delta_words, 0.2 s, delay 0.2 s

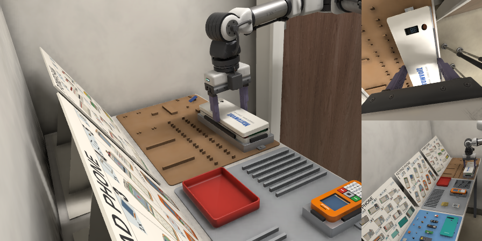R 99 349 766, 5 100 2, 90 -5 43, 77. Base. Camera 405, -4 43 90, 99 10 0

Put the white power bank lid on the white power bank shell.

R right 4 down 3 away 2 tipleft 1 close 10 B500500500
